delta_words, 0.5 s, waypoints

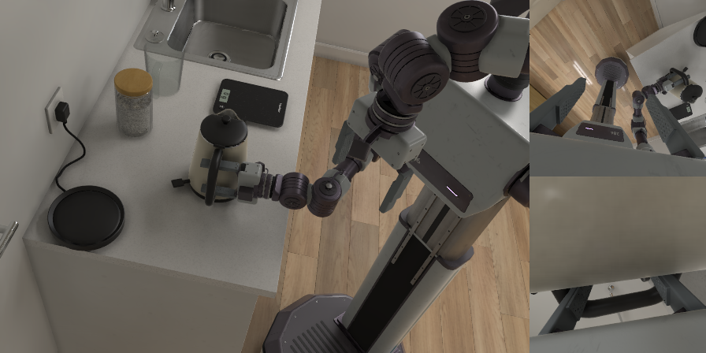R 14 1053 892, -99 8 15, 8 100 -1, 85. L 261 642 569, 0 100 0, -59 0 81, 104. Camera 1163, 12 75 65, 99 -16 0

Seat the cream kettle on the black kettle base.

R left 19 up 65 near 25 tipaway 2 ccw 12 open 19 L right 2 up 1 tipaway 0
